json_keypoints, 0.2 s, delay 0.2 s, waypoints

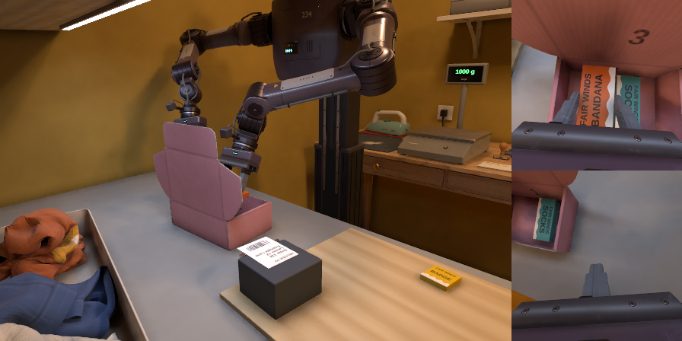R 445 -228 161, 28 23 -93, 31 -94 -14, 0. L 523 63 111, 50 2 -87, 4 -100 0, 54. Base. Camera 1088 758 442, -66 -69 -29, -71 70 -4
{"right": {"points": [410.6, -255.7, 273.0, 441.5, -218.7, 162.6, 447.7, -237.6, 159.8]}, "left": {"points": [463.4, 60.9, 215.2, 524.9, 26.2, 111.3, 522.1, 100.5, 111.4]}, "base": [0.0, 0.0, 0.000]}

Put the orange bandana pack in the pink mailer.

{"right": {"points": [409.6, -256.3, 273.1, 440.6, -219.3, 162.7, 446.8, -238.2, 160.0]}, "left": {"points": [463.4, 61.0, 185.2, 524.8, 27.1, 81.3, 522.1, 99.5, 81.4]}, "base": [0.2, -0.1, 0.000]}
